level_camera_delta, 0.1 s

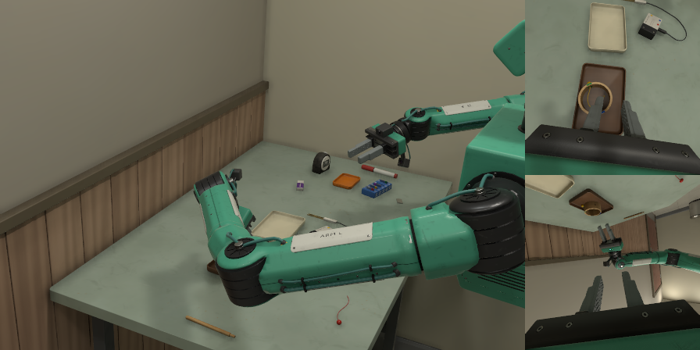R 281 611 1552, -82 29 -50, 53 5 -85, 31. L -10 786 1412, 33 81 49, 84 -1 -55, 30. Camera 891, 2 40 92, 100 -5 0

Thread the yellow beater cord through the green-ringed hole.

R500500500 L486460480500500500500
